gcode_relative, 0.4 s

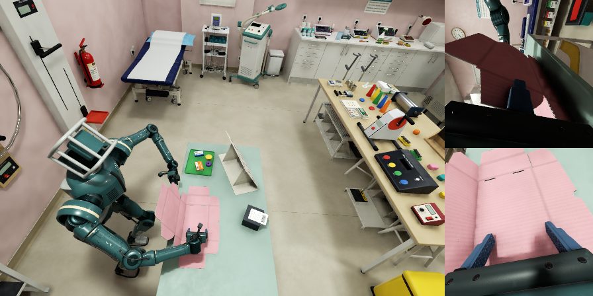R 578 -85 798, -3 72 -69, 100 4 0, 96. L 395 115 911, 22 -97 -8, 13 11 -99, 0. Base. Camera 662 -680 2116, 2 71 -70, 100 5 7

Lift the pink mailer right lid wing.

T1 G91 G1 X0.1 Y-2.3 Z5.5
T2 G91 G1 X-67.3 Y-3.4 Z-70.4 A2.4 B-19.3 C-0.2 S0.0
